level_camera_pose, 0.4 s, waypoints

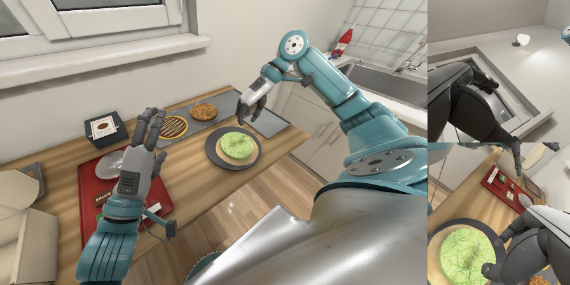R 114 313 373, 0 100 -1, -91 0 -41, 17, tips 15 25 124, 15 69 125, 7 44 74. L -120 235 225, 10 20 97, -14 97 -18, 96, tips 15 12 123, 21 -106 124, 4 -106 125. Base. Head -34 49. Camera 445, 0 75 66, 100 0 0
R528578343500600499409500459017t500500500i500500500m500500500 L470559306510520597486597482096t500500500i500500500m500500500 B500500500 E500500

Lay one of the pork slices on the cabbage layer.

R526574365500600499400500505024t500495501i500505501
